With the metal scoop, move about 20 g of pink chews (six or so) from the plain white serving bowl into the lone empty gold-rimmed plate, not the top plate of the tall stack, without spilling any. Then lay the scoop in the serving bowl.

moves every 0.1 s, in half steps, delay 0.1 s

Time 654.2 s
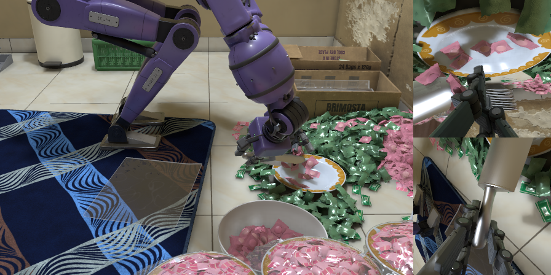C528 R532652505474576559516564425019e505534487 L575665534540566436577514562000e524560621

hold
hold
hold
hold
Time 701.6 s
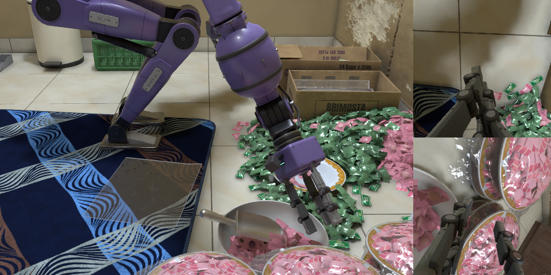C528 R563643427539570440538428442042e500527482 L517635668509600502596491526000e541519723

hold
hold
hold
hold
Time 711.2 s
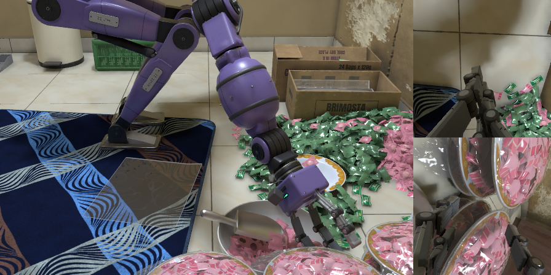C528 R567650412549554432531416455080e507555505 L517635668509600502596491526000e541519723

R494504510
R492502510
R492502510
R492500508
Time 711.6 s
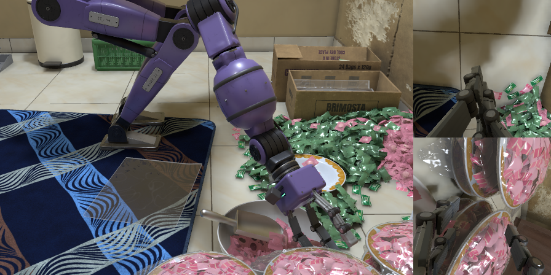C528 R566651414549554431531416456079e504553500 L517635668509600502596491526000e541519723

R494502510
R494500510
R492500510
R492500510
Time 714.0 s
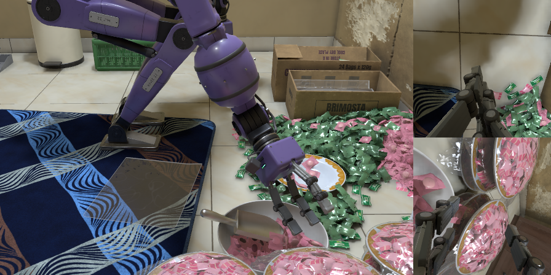C528 R557641427549554432531416455080e490532483 L517635668509600502596491526000e541519723

hold
hold
hold
hold
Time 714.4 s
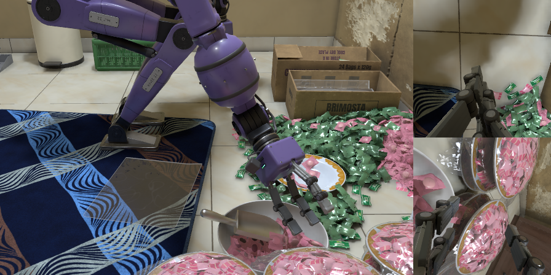C528 R557641427549554432531416455080e490532483 L517635668509600502596491526000e541519723

hold
hold
hold
hold
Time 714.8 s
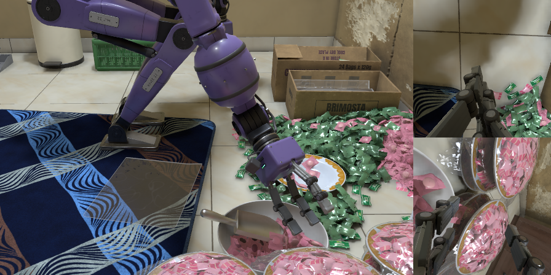C528 R557641427549554432531416455080e490532483 L517635668509600502596491526000e541519723

hold
hold
hold
hold
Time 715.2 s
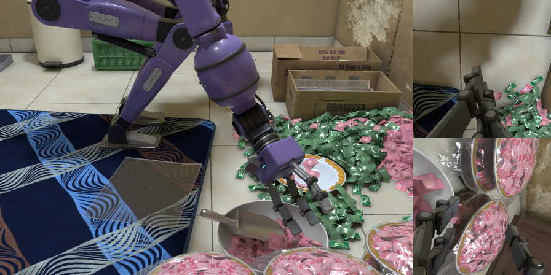C528 R557641427549554432531416455080e490532483 L517635668509600502596491526000e541519723

hold
hold
hold
hold
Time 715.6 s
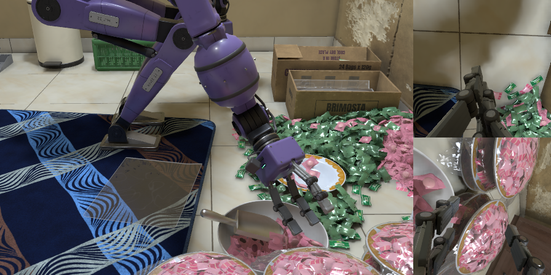C528 R557641427549554432531416455080e490532483 L517635668509600502596491526000e541519723

hold
hold
R504504493501502498500
R508510483503504495500
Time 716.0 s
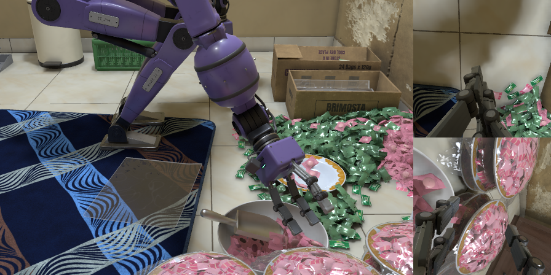C528 R557641427549554432531416455080e490532483 L517635668509600502596491526000e541519723

R513518472504506493500
R516522467506508490500
R518520466506506492500
R516518467505504495500
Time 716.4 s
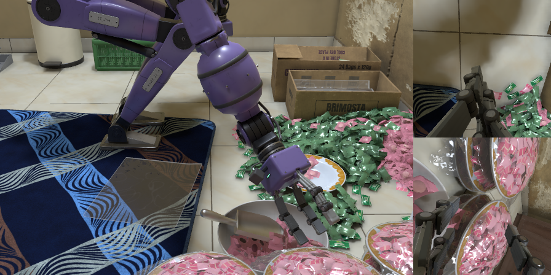C528 R559644421549554431524416452080e492539486 L517635668509600502596491526000e541519723

R517512471
R516510475501502498500
R515506478
R512504482
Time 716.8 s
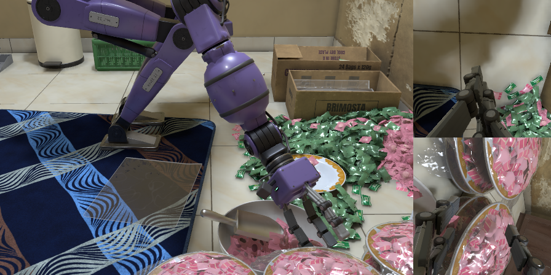C528 R563647415549554432521417449080e497546493 L517635668509600502596491526000e541519723

R511502487
R508504490
R504504493
R503504495
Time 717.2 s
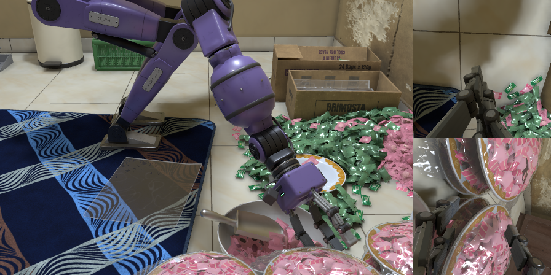C528 R566648412549554432521417449080e502551499 L517635668509600502596491526000e541519723

R502504499
R499506502
R495506503
R496508507
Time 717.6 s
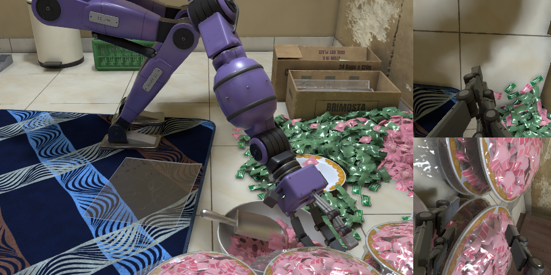C528 R566649411549554432521417449080e505554503 L517635668509600502596491526000e541519723

R496508507
R496510509
R496508507
R497506505
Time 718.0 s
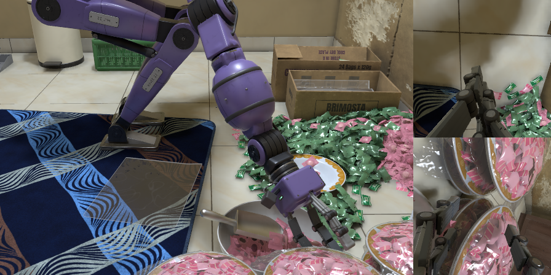C528 R565651413549554431521416449079e505555503 L517635668509600502596491526000e541519723

hold
R498502501
hold
hold
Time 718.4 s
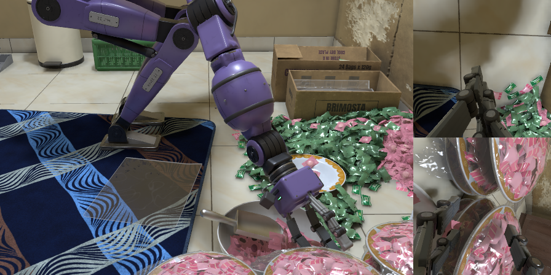C528 R564651413549554431521416449078e505555504 L517635668509600502596491526000e541519723

hold
hold
hold
hold
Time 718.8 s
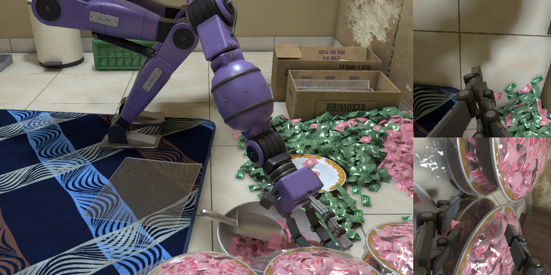C528 R564651413549554431521416449078e504555504 L517635668509600502596491526000e541519723

hold
hold
hold
hold
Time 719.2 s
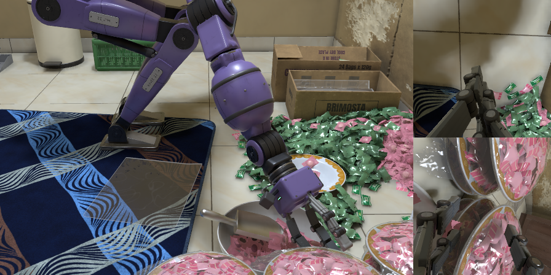C528 R564651413549554431521416449078e504555504 L517635668509600502596491526000e541519723

hold
hold
hold
hold
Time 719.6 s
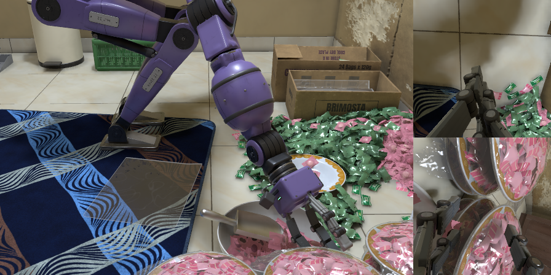C528 R564651413549554431521416449078e504555504 L517635668509600502596491526000e541519723

hold
hold
hold
hold
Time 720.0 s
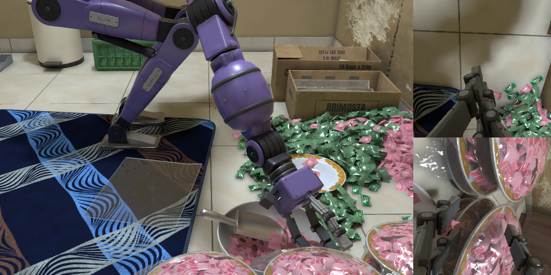C528 R564651413549554431521416449078e504555504 L517635668509600502596491526000e541519723

hold
hold
hold
hold
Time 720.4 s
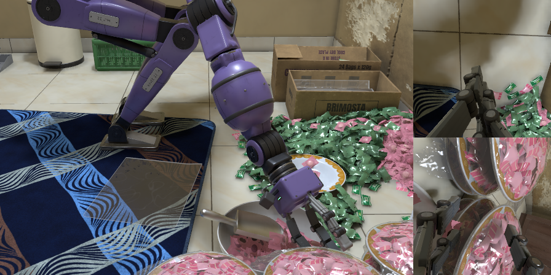C528 R564651413549554431521416449078e504555504 L517635668509600502596491526000e541519723

R499500502
R497500505
R495498505
R496498507
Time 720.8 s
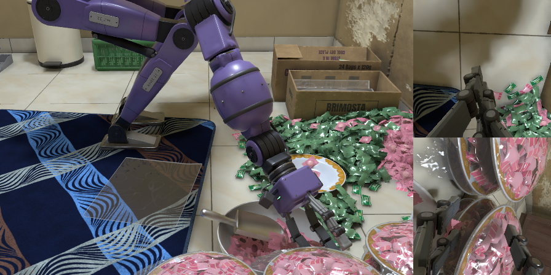C528 R564651414549554431521417449078e503554502 L517635668509600502596491526000e541519723

R493500506
R495500505
R496500507
R498500507
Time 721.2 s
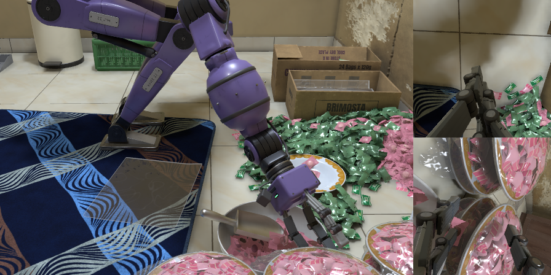C528 R563651415549554431521417449079e499552498 L517635668509600502596491526000e541519723

R497500505
R495500505
R495500505
R494500508
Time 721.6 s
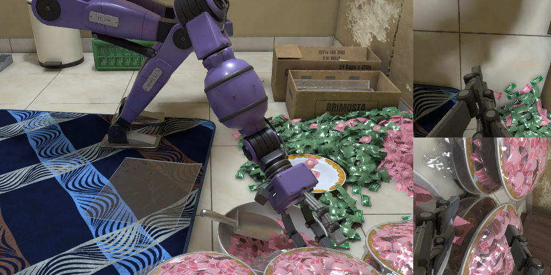C528 R562651416549554431521417449080e497550496 L517635668509600502596491526000e541519723

R494500510
R494498510
R494498510
R492500510
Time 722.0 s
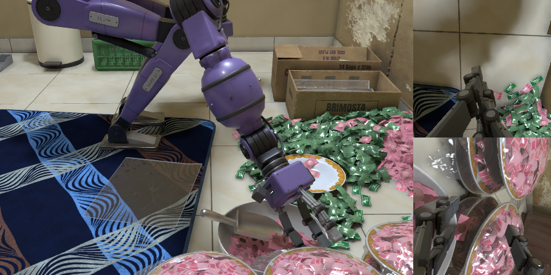C528 R561651418549554431521417449080e495549494 L517635668509600502596491526000e541519723

R492498510
R490494511
R491486513e490474478
R491478515
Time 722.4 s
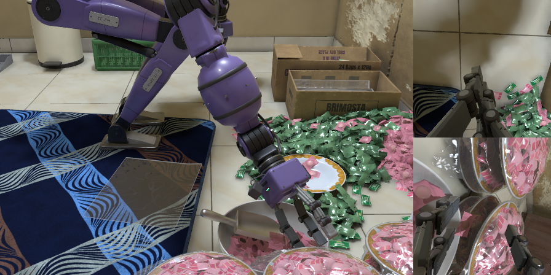C528 R559650421549554431521417449080e492546492 L517635668509600502596491526000e541519723

R488474516
R489472515
R491472513
R494476510
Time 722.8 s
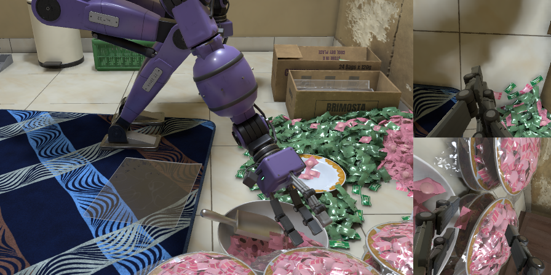C528 R556645424549554431521417449080e489538486 L517635668509600502596491526000e541519723

R496484507
hold
R500498500
hold
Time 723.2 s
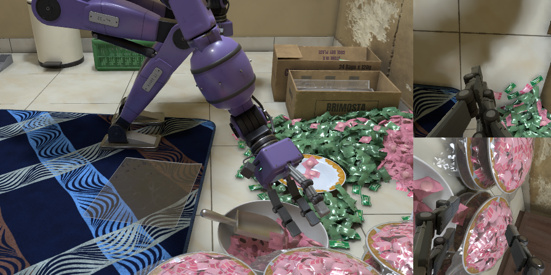C528 R555641426549554432521417449080e488534483 L517635668509600502596491526000e541519723

hold
hold
hold
hold
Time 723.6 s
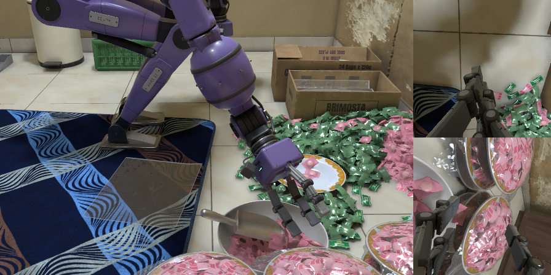C528 R555641426549554432521417449080e488534483 L517635668509600502596491526000e541519723

hold
hold
hold
hold
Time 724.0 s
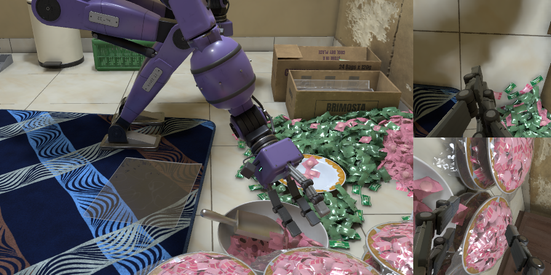C528 R555641426549554432521417449080e488534483 L517635668509600502596491526000e541519723

hold
hold
hold
hold
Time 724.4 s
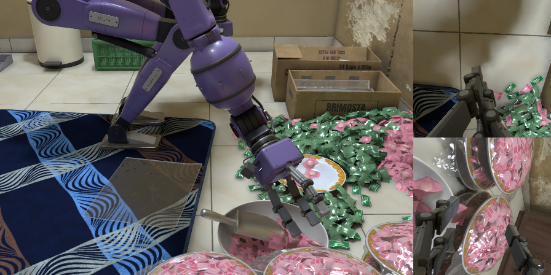C528 R555641426549554432521417449080e488534483 L517635668509600502596491526000e541519723

hold
hold
hold
hold
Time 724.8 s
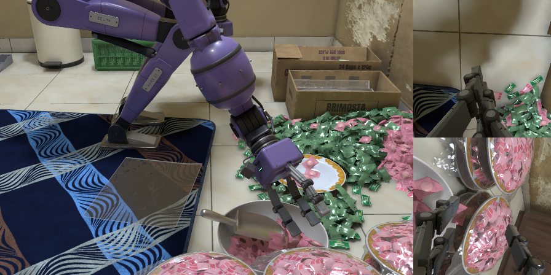C528 R555641426549554432521417449080e488534483 L517635668509600502596491526000e541519723

hold
hold
hold
hold
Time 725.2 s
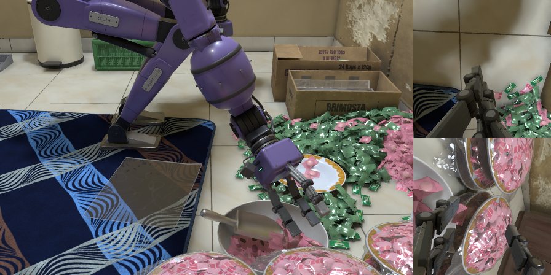C528 R555641426549554432521417449080e488534483 L517635668509600502596491526000e541519723

R492502519505504505490
R484506541513508511481
R475508556518510514500
R469510564521512515471
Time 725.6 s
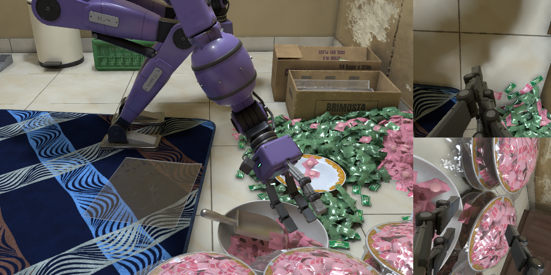C528 R554642430545559433522420444080e488531481 L517635668509600502596491526000e541519723

R469510570523514517500e515460486
R471510570525516516469e520464489
R471510570526516514500e518472491
R469512570526516514491
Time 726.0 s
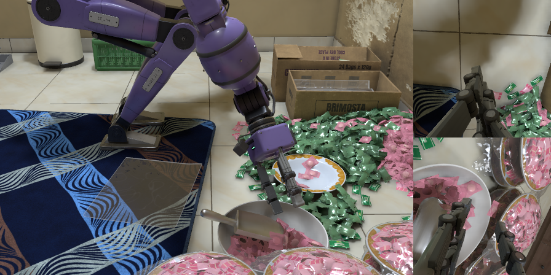C528 R547644445531574440524433430041e490523478 L517635668509600502596491526000e541519723

R472510567524516514500
R473512565524516512500
R474514558523516510500
R475516554523514509500
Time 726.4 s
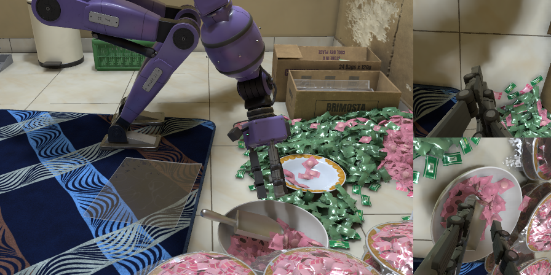C528 R541646459516586452521449416032e492519477 L517635668509600502596491526000e541519723

R478518549520514507500
R480522542518514506500
R486532533516510504500
R490538519511506503500
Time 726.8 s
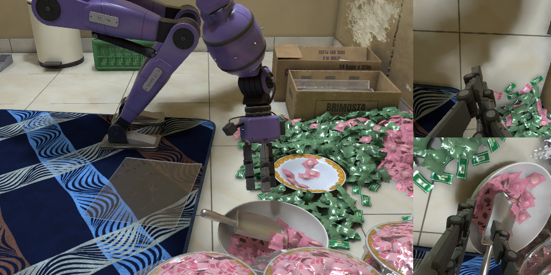C528 R535650470507593464514463408032e493519478 L517635668509600502596491526000e541519723

R497536505507504502500
R499534496
R500534492
R500536492
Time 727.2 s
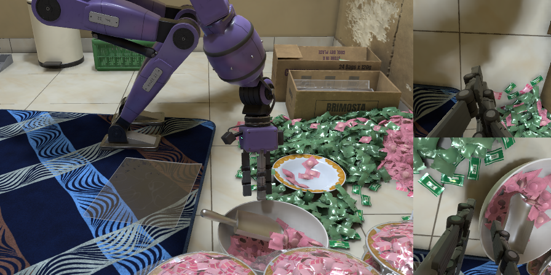C528 R534658472504595469511469406032e493525480 L517635668509600502596491526000e541519723

R502534491
R502530491
R500516494
R499504498
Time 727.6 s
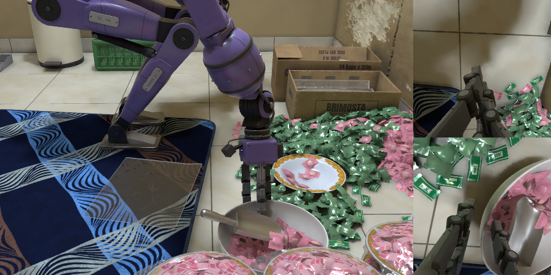C528 R534666470504595469511469406032e493532483 L517635668509600502596491526000e541519723

hold
hold
hold
hold
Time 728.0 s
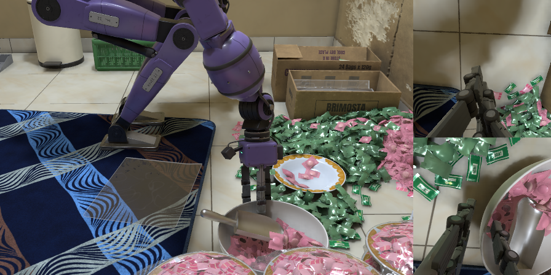C528 R534666470504595469511469406032e493533483 L517635668509600502596491526000e541519723

hold
hold
hold
hold
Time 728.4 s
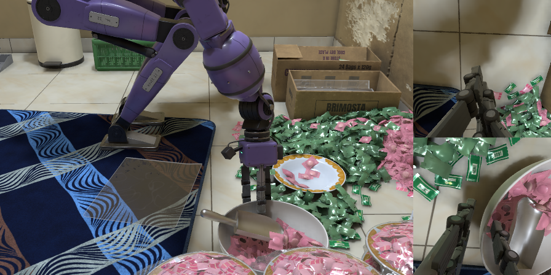C528 R534666470504595469511469406032e493533483 L517635668509600502596491526000e541519723

hold
hold
hold
hold
